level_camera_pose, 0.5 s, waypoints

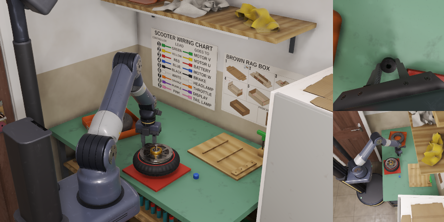R -92 1045 1696, 0 100 0, 96 0 -28, 40. Base. Camera 1060, 0 45 89, 100 1 0
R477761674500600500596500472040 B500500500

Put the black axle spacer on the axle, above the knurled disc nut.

R477759674500600501596500472030
